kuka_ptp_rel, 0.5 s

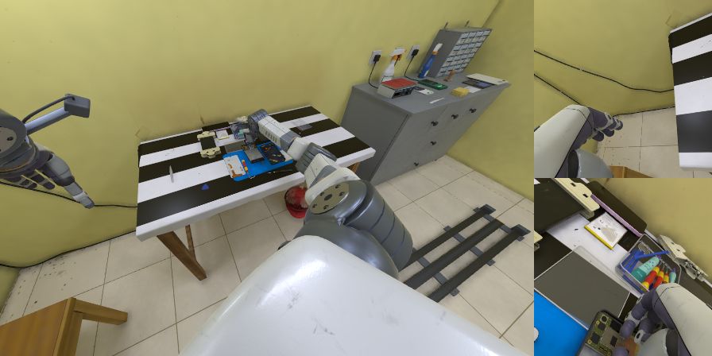R joints 38 54 -19 56 45 -57 16, 609 -643 13, 0 2 -100, 86 -51 -1, 4, tips 18 32 107, 18 58 109, 6 44 74, -10 40 66, -22 39 60. L joints 97 14 -78 95 62 -96 77, 562 -35 285, 0 0 -100, -100 0 0, 96, tips 15 12 123, 21 -106 124, 4 -106 125, -13 -107 122, -28 -104 102. Torso joints 577. Base. Camera 96 -66 570, 40 -57 -72, -82 -57 0

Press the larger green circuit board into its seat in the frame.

R: PTP_REL {A1 -0.35, A2 -0.39, A3 -0.02, A4 -0.57, A5 -0.12, A6 0.80, A7 -0.12}
R: GRIP(0.0)
R: SET_thumb({thumb_x 0.0, thumb_y 5.4, thumb_z -0.7})
R: SET_index({index_x 1.0, index_y -3.7, index_z -0.8})
